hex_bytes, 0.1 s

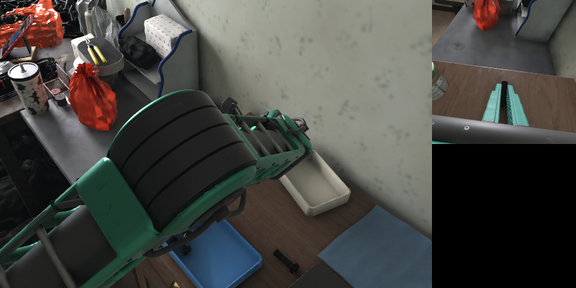R -9 703 695, -42 73 54, 79 0 61, 13. Camera 720, 0 70 72, 100 0 0

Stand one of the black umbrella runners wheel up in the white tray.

84280A78F800800800FFF
